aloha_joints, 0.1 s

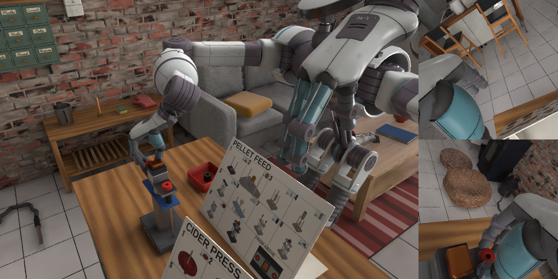R joints 118 24 -91 96 -121 103 -72, 783 -19 254, 1 1 -100, 77 -64 0, 18, tips 21 36 153, 34 75 154, 8 74 154. L joints 122 67 -53 92 73 -103 28, 679 523 577, 0 0 -100, -98 -19 0, 119, tips 21 14 152, 30 -130 154, 6 -130 154. Torso joints 478. Base. Camera 989 773 793, -40 -76 -51, -87 48 -3
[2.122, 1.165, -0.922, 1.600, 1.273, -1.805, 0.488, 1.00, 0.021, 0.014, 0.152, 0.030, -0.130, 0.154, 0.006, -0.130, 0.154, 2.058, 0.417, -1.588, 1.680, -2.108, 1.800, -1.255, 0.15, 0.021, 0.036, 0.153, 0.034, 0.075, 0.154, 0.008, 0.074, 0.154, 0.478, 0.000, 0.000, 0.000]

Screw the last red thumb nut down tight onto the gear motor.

[2.121, 1.166, -0.923, 1.600, 1.274, -1.803, 0.488, 1.00, 0.021, 0.014, 0.152, 0.030, -0.130, 0.154, 0.006, -0.130, 0.154, 2.062, 0.415, -1.585, 1.675, -2.107, 1.799, -1.260, 0.04, 0.020, 0.036, 0.153, 0.034, 0.074, 0.154, 0.008, 0.073, 0.154, 0.478, 0.000, 0.000, 0.000]
